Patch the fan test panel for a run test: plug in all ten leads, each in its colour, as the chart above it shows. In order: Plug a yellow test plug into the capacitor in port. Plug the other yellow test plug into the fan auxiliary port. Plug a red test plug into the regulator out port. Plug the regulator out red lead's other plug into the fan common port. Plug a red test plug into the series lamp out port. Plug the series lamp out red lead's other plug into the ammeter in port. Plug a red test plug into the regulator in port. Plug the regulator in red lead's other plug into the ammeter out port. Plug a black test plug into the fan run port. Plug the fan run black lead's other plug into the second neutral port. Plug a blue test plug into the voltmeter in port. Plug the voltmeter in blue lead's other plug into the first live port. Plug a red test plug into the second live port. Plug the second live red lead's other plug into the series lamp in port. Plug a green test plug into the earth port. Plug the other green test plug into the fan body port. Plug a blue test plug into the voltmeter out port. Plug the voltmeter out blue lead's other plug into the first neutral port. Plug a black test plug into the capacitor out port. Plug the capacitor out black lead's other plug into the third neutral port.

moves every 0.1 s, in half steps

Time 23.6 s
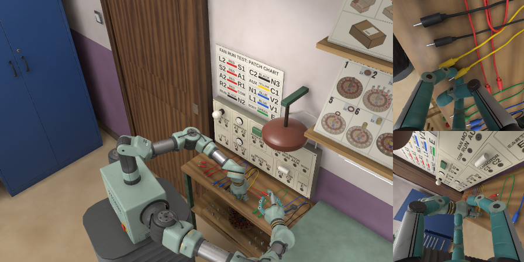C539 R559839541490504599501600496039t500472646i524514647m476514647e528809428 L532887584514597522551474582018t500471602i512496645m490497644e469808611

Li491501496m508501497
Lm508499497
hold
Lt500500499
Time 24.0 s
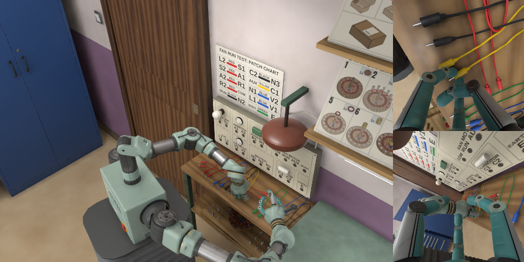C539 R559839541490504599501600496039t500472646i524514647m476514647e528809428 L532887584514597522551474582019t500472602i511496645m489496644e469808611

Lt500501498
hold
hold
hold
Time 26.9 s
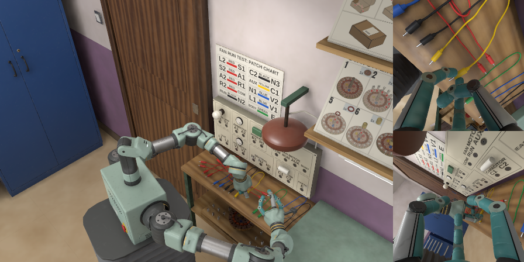C539 R559840542491487599499599513039t500472646i524514647m476514647e533804436 L537875579519596520580473554018t500473601i511496645m489496644e471800610

R496506514525500502500 L534476459515594506500
R495504512521500503500 L534478459514596504500
R495504512517500502500 L535476461515596503500
R495504512 L533474462516596500500
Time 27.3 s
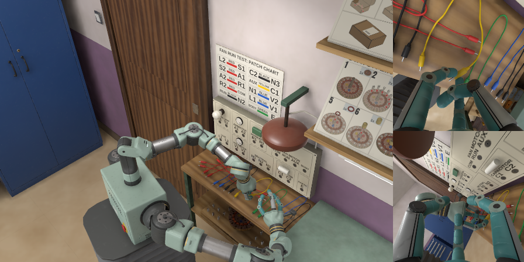C539 R559841544491476597498597524039t500472646i524514647m476514647e534810439 L543872573525595516596473508018t500472600i511496645m489496644e474796606

R495504512 L532472463516596497500
R495502512499500498500 L528466471515596496500
R495502512493500498500 L527460480513596494500
R495500512486500499500 L522452489512596493500
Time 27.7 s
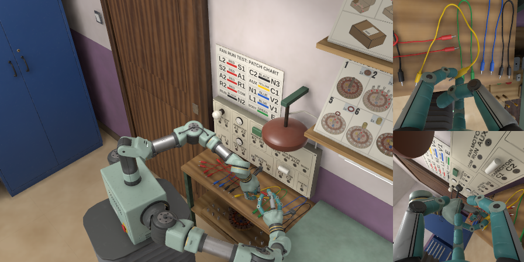C539 R558842545491476597498597524039t500472646i524514647m476514647e534812441 L548868569533594509587473460018t500473600i511496645m489496644e474793604

R495500512482500500500 L520446496512596490500
R496500511477500498500 L518442500511596488500
R496500511475500498500 L517440502510596487500
R496500511473500496500 L518440503510596487500
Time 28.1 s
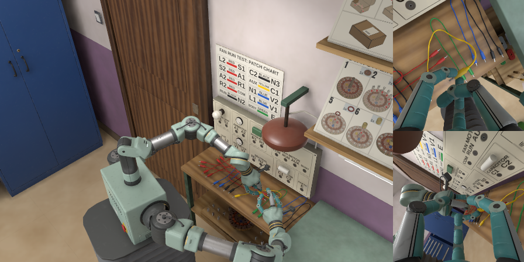C539 R558843547491487599499599513039t500472646i524514647m476514647e535808441 L551860568540592496556472422018t500473600i511496645m489496644e471789609

R496502514472500497500 L518440503507596486500
R495510522475500498500 L517444504506590485500
R494518534477500498500 L515450503503582487500
R491530546483500498500 L511460504501562489500
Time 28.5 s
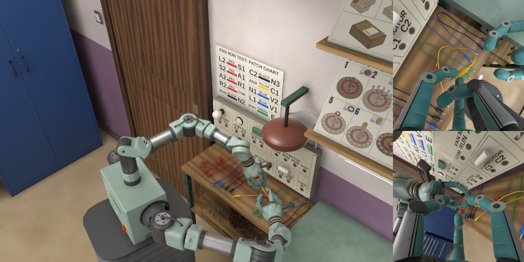C539 R558845551491500600500600500039t500472646i524514647m476514647e535803442 L554852568540589480515472405018t500472600i511496645m489496644e469788613

R492536553 L507472502501544492500
R492536550 L503482500501526494500
R495528541
R493516526
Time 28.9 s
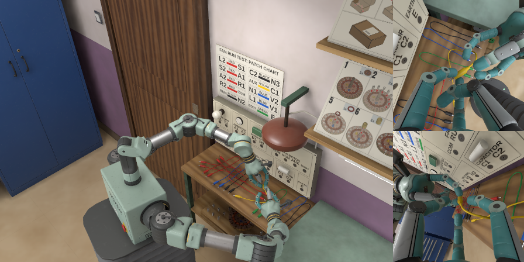C539 R557851558490503599500600497039t500472646i524514647m476514647e537805448 L555850568539588474500472404018t500473601i511496645m489496644e468789614

hold
hold
hold
hold
R497498505t500504500i496498500m504498500
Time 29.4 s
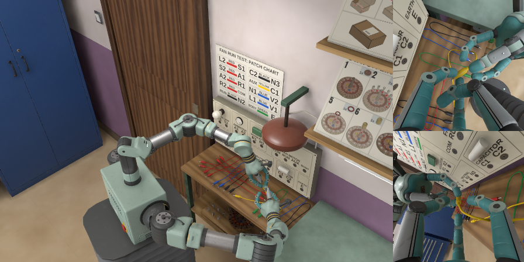C539 R557851559491503600500600497039t500473646i524514647m476513647e537806450 L555849568539588474499472404018t500472600i511496645m489496644e468789614

R498498510497500500500
R498498517494498499500t500504500i495498500m505498500
R497496521t500504500i496498500m505498500
R495496522494498499500t500504500i496497500m504497500
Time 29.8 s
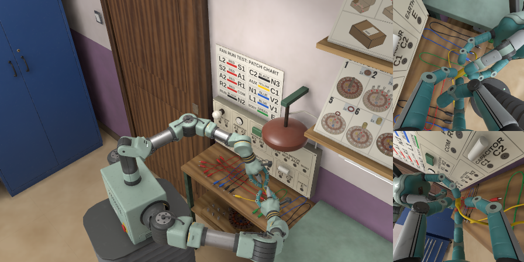C539 R557851561490505599500600495027t500478646i519511647m482511647e538805451 L555850568539588474499472404018t500473601i511496645m489496644e468789614

R495496519496498498500t500504500i496497500m504497500
Rt500504500i496497500m504497500
Rt500504500i495498500m505498500
Rt500504500i495498500m505497500
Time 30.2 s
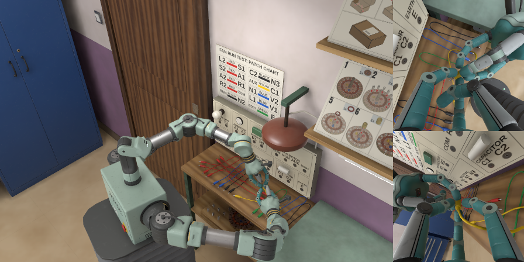C539 R557851563489507599501600493016t500483646i514508647m487508647e538804453 L555850568539588474499472404018t500473600i511496645m489496644e468789614

Rt500504500i495497500m505497500
Rt500504501i495497500m505497500
Rt500504501i495497500m505497500
Rt500504498i493496496m507496496
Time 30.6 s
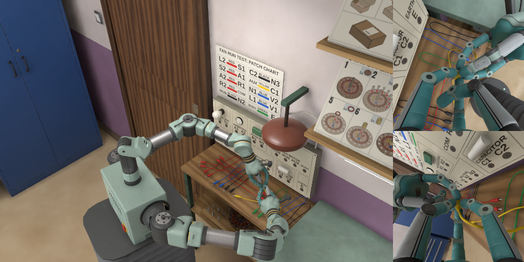C539 R557851563489507599501600493009t500486648i510506648m490506648e538804453 L555850568539588474499472404018t500472600i511495645m489496645e468789614

Rt500513492i483490488m517490488
Rt500521486i474485478m526485478
Rt500522486i473484478m528484477
Rm527485478
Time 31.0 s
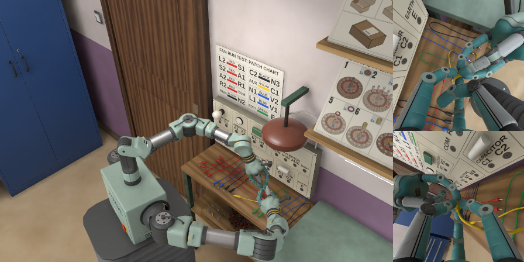C539 R557851563489507599501600493005t500488646i509505646m492505646e538804453 L555849568539588474499472404018t500473601i512495645m489496645e468789614

L496498501
hold
Rm526484478
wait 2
Lt500499501i508495499m492495499
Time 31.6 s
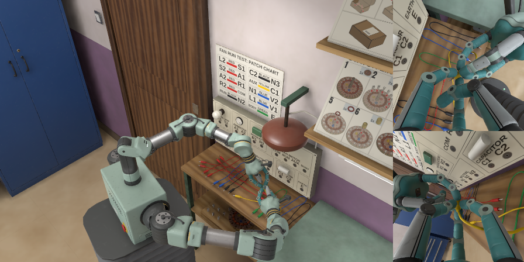C539 R557851563489507599501600493005t500488646i509505646m491505646e538804453 L555850568539588474499472404018t500472600i512495645m489496644e468789614

Lt500499502
Li508495499m492495499
Li505497501m494496501
Lt500500498i500499502m499498502
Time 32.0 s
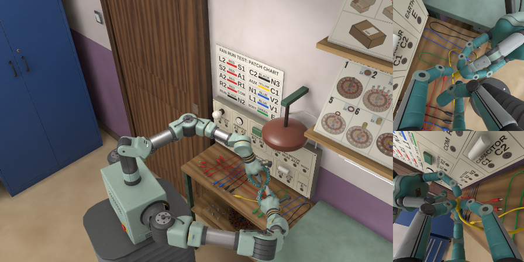C539 R557851563489507599501600493005t500488646i509505646m491505646e538804453 L555850568539588474499472404032t500472602i520490644m481491643e468789614

Li497500502m501500503
Lm503501502
Li498501501
Lt500500501
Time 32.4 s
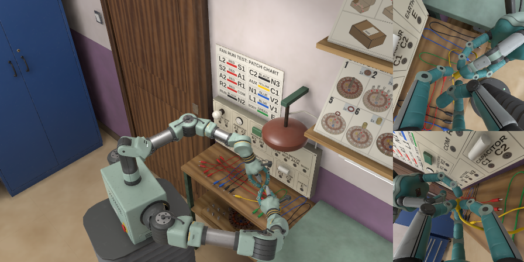C539 R557851563489507599501600493005t500488646i509505646m491505646e538804453 L555850568539588474499472404029t500472601i517490647m483491646e468789614

hold
Lt500500501i499500500
Lt500500501
Lt500500501
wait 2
Re504488517
Re506476526
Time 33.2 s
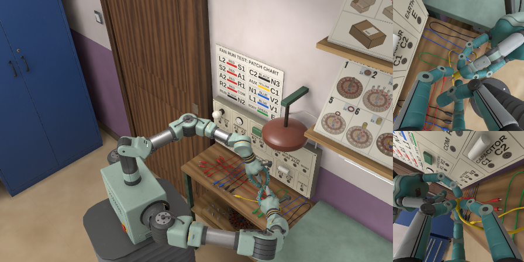C539 R557851563489507599501600493005t500488646i509505646m491505646e538804454 L555850568539588474499472404029t500471602i517490647m483491646e468789614

Re508468535
Re509464542
Re509466542
hold
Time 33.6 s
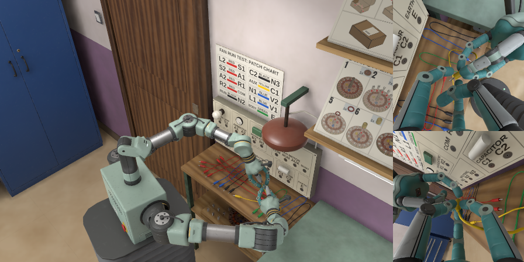C539 R557851563489507599501600493005t500488646i509505646m491505646e540799458 L555850568539588474499472404029t500471602i517490647m483491646e468789614

hold
hold
hold
hold
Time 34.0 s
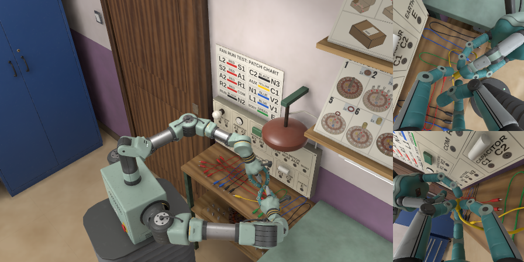C539 R557851563489507599501600493005t500488646i509505646m491505646e540797460 L555850568539588474499472404029t500471602i517490647m483491646e468789614

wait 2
L495488509
R497496500500502500500 L490478519501496502500
R497498505503512500500 L475462536501488504500
R498502510504524499500e494542471 L457454549499478508500
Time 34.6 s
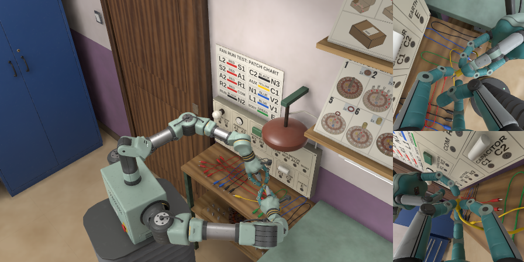C539 R557851563490506599501600494005t500488646i509505646m491505646e540797460 L555848570539589475501472404029t500471602i517490647m483491646e467787615

R497510518506538498500e491568461 L440456553499466511500
R496516524507550496500e488586463 L429464549497458515500
R496520529507558496500 L421470542497452515500
R496524532507564499500t500521486i475484479m526484479e485602497 L418474539496450517500
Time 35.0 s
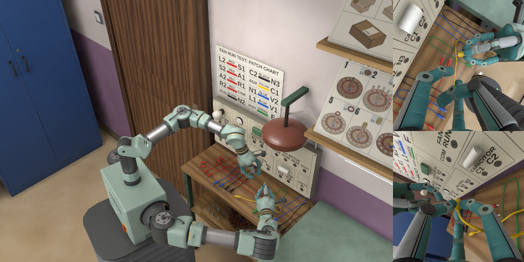C539 R558853566512502599501600498005t500488646i509505646m491505646e538807454 L545842577538591481520472406029t500471602i516490647m483491646e461780621

R497528537504566499500e482614522 L415476539494446518500
R498534541504570499500e478624542 L410478541493444519500
R501540548503576500500e474628576 L401476546491436520500
R507544552501578502500 L389474551487432521500
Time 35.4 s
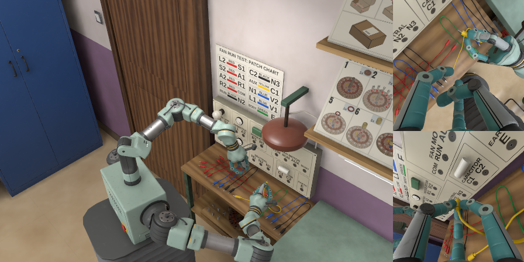C539 R559857572545498589501600502005t500488645i509505646m491505646e536824458 L533839583533594488548472417029t500471602i516490647m483491646e453774628

R516546557498570501500 L383472556484426521500
R529546559497554503500 L380474556483426520500
R544542562496534501500 L383474553481426518500
R551534559 L395476546482434515500
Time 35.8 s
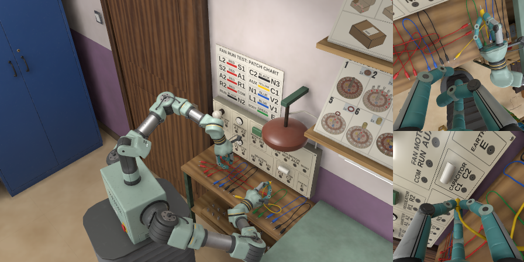C539 R563864580570499572500600501005t500488645i509505646m491505646e531838474 L515835592528596492578473443029t500471602i516490647m483491646e441770636

R545524548 L416480536485446513500
R534516534500504500500 L441484526489462509500
R519506520 L465490514
hold
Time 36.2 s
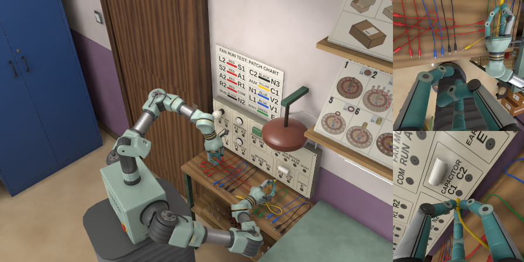C539 R569868587572500569500600500005t500488645i509505646m491505646e530839482 L505833597525597491590474466028t500471602i516490647m483491646e432769641

hold
hold
hold
hold
hold
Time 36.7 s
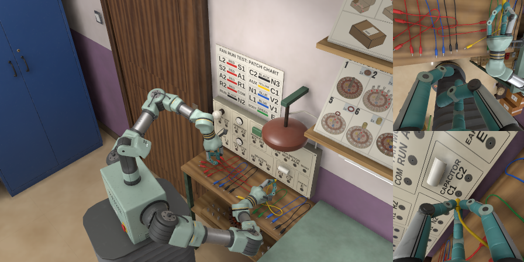C539 R570868587572500569500600500005t500488645i509505646m491505646e530839482 L504833597524597491591474467029t500471602i516490647m483491646e432769641

R499498498
R499498496
hold
hold
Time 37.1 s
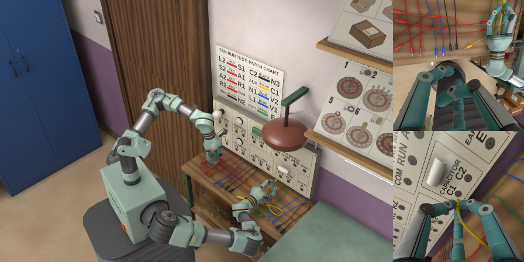C539 R570868587572500569500600500005t500488645i509505646m491505646e530840482 L504833597524597491591474467029t500471602i516490647m483491646e432769641

hold
R504498505 L497498497
R510498509
R517496517
R522496521498500501500
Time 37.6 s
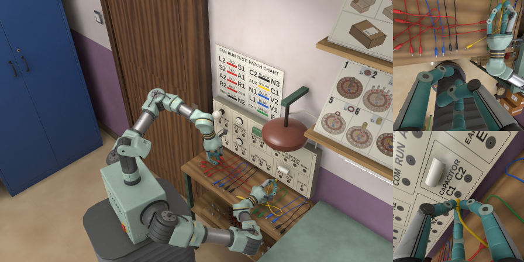C539 R571868588572500569500600500005t500488645i509505646m491505646e530839483 L504833597524597491591474467028t500471602i516490647m483491646e432769641

R522496521i476483480
R521496522
R519496520
R520496517e500490531
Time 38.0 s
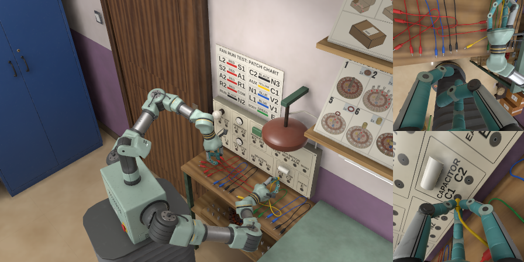C539 R575868592572501569499600499005t500487645i509505646m491504646e530838487 L504833597524597491591474467029t500471602i516490647m483491646e432769641

R520496517
R520494517
R517496514 L500498500
hold
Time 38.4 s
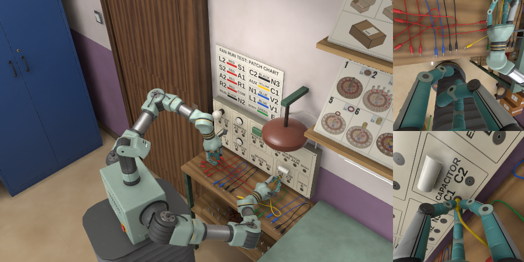C539 R576868593572501569499600499005t500488645i509505646m492504646e530837489 L504833596524597492591474467028t500472602i516490647m483491646e432769641

R513496510
R509496508
hold
hold
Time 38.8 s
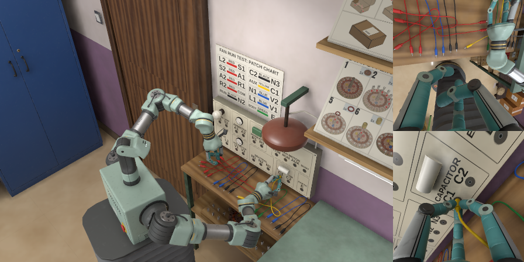C539 R577868594572501569499600499005t500487645i509504646m492504646e530837490 L504833596524597491591474467029t500471602i516490647m483491646e432769641

hold
R503496503
R499496498
R496496495
R495496494
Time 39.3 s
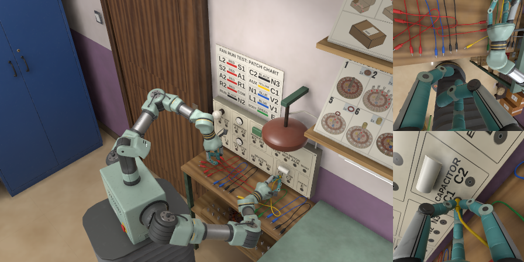C539 R577868594572501569499600499005t500487645i509504646m492504646e530837490 L504833597524597491591474467029t500471602i516490647m483491646e432769641

hold
hold
hold
hold
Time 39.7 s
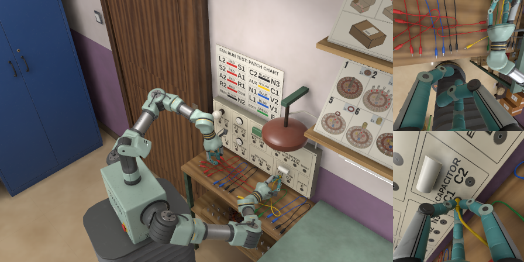C539 R577868594572501569499600499005t500487645i509504646m492504646e530837489 L504833597524597491591474467028t500472602i516490647m483491646e432769641

hold
Rt500517491i481488486m520487485 L508512491
R497496497t500506497i493495496m507495496 L519532482
Rt500499500i501500500m499500500 L540566467500504500500
R499496498t500498500i502501500m499501500 L558596454500506500500
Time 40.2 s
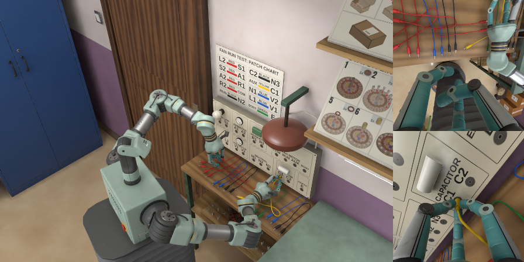C539 R577868594572501569499600499008t500486646i510505646m490505647e530837489 L506837595524597491591474467029t500471602i516490647m483491646e435771640

Rt500497500i502501500m498501500 L568626451500508500500
Rt500497499i503502499m497502499 L571646454500508500500
R492496494t500488500i512507500m486508499 L566658464500508500500
R482494484t500489501i512507500m487508500 L558656473500508497500
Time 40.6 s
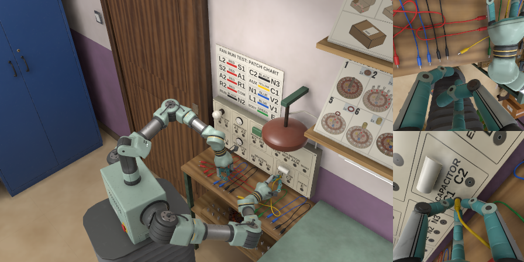C539 R577868593572501569499600499020t500480645i515508646m485508646e530837489 L517857589523597490590475463028t500471602i516490647m483491646e448784635

R463492468t500493501i509506501 L544634481500508497500
R445486449502498499500 L531606487
R424472428502490499500t500499500e512494417 L518564493
R412454409504478499500e518476387 L507534496
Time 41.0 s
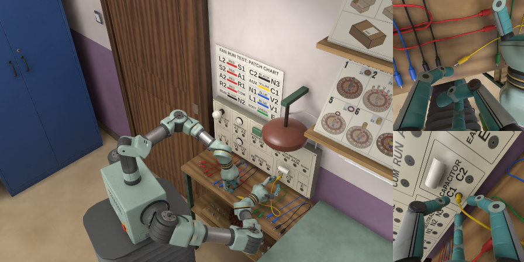C539 R571867588572501570499600500039t500473646i523514647m476514646e531838482 L523875586523597489588475460028t500471602i516490647m483491646e454796631

R409430396507458496500e525444355
R409414391512438495500e522422336
R419412396513428494500e516408341
R428416407512426495500e507406359
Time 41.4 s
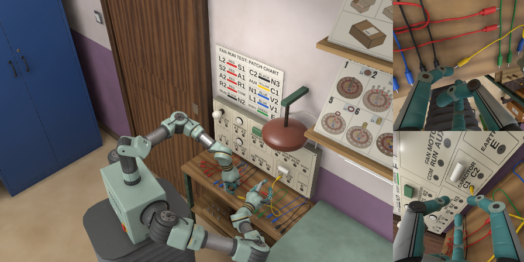C539 R558856573553496585501600505039t500472646i524514647m475514646e534829460 L523877586524597490588474460029t500471602i516490647m483491646e455798631

R435424416511426494500e497416380
R442428424509430495500e491424398
R444432427508432494500e489430418
R448438431506436495500
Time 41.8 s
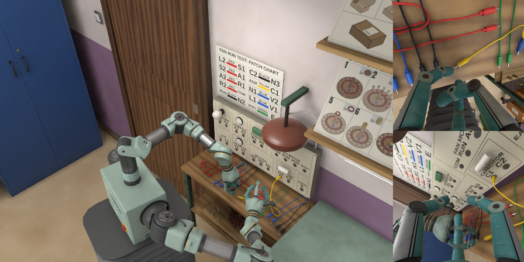C539 R548844561520488597501599512039t500472646i524514647m475514646e534817442 L524877586524597490588474460028t500471602i516490647m483491646e455798631

R453446440505442496500 L497498500
R463458453503452497500
R474474469
hold
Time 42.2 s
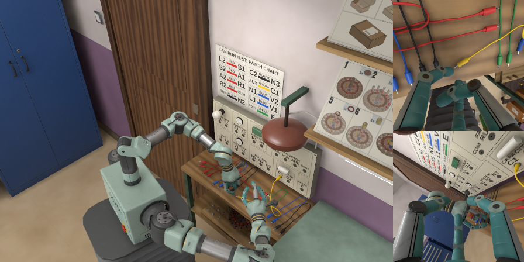C539 R541837553494486599499599514039t500472646i524514647m475514646e533808436 L524877586524597490588474460029t500471602i516490647m483491646e455798631

hold
hold
R497496500500498500500
hold
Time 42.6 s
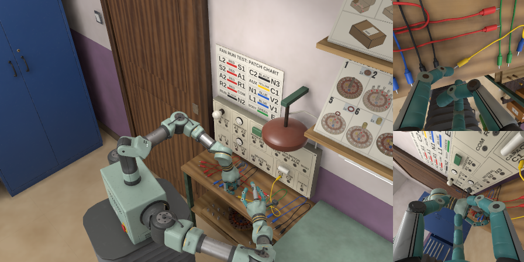C539 R541837552491486599499599514039t500472646i524514647m475514646e533808436 L524877586524597490588474460028t500472602i516490647m483491646e455798631

hold
hold
hold
hold
R494498502 L496496501
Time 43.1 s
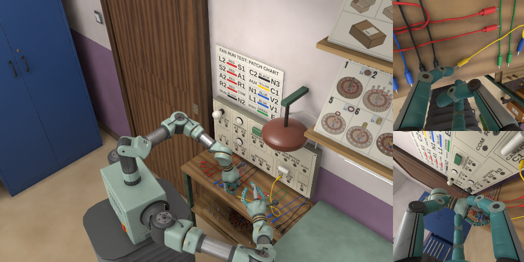C539 R541837552491486599499599514039t500472646i524514647m475514646e533807436 L524877586524597490588474460029t500471602i516490647m483491646e455798631

hold
hold
R497496503 L497498503
hold
hold
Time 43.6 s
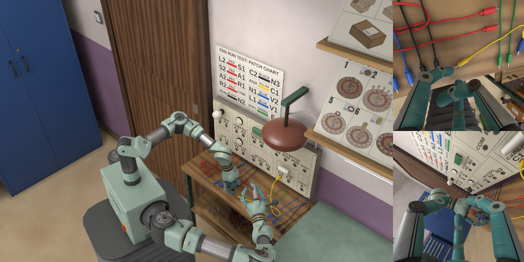C539 R541837553491486599499599514039t500472646i524514647m475514646e533808436 L524877586524597490588474460029t500471602i516490647m483491646e454798631

hold
L502504499
L509512495
L518526490500502500500
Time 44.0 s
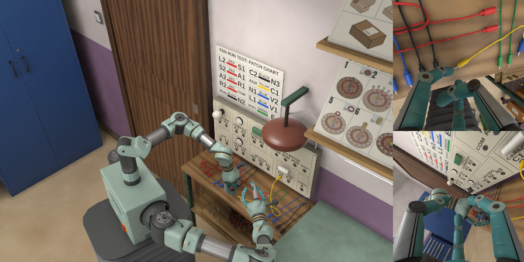C539 R541837553491486599499599514039t500472646i524514647m475514646e533808436 L524878586524597490588474460028t500471602i516490647m483491646e455798631

L527538488
L527544488
L522542489
L513532494
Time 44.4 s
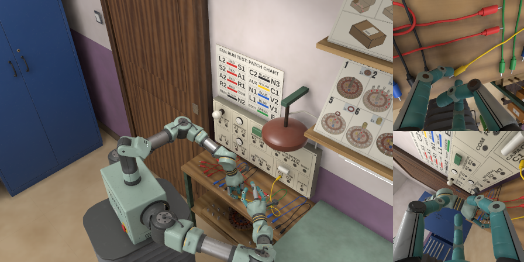C539 R541837553491486599499599514039t500472646i524514647m475514646e533808436 L528884584523597489588475459029t500471602i516490647m483491646e458803627

L505524496
L502512499
hold
Lm500499501
